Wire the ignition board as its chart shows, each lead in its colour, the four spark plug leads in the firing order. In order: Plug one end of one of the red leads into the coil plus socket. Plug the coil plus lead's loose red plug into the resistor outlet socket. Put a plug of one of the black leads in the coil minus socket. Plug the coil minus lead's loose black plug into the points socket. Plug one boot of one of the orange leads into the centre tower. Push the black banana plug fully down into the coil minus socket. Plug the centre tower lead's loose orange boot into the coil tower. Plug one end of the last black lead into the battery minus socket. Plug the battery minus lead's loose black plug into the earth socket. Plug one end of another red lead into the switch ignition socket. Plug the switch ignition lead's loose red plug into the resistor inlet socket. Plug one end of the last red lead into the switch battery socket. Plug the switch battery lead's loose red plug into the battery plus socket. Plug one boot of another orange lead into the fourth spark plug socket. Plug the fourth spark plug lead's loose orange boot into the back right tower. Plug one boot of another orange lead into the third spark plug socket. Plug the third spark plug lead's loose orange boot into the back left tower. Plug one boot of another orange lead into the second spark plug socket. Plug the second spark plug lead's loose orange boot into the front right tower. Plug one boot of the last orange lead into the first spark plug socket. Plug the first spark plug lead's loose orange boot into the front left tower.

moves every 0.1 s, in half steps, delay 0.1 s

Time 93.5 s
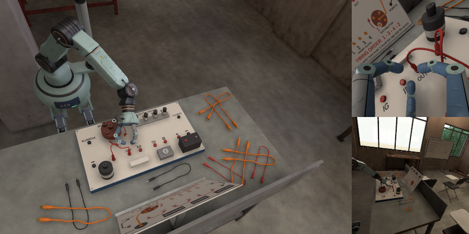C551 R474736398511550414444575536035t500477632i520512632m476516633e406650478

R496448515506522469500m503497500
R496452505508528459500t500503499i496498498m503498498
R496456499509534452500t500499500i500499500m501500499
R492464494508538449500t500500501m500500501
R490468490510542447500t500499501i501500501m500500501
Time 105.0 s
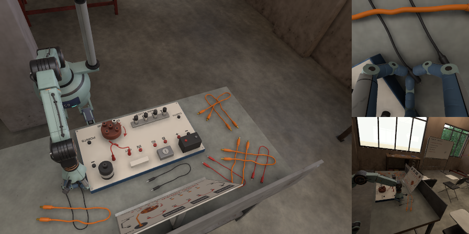C551 R425759356505599487414511551013t500485631i513506631m488506630e389673440

R500478500
R500478500
R500476500m502500500
R500476500
R500480500
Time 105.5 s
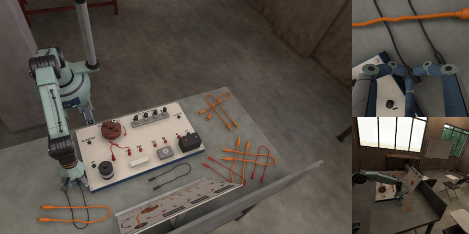C551 R425753356505599487414511551014t500484631i513507631m487506630e388671441

R500486500
R500492500m502500499
hold
hold
hold
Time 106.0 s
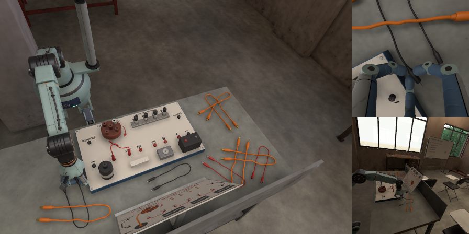C551 R425749356505599487414511551014t500484631i513507631m487506631e388670442

R491498508
R481498518502500501500
R468502529504500501500
R462514537507498500500
R461522538509498502500
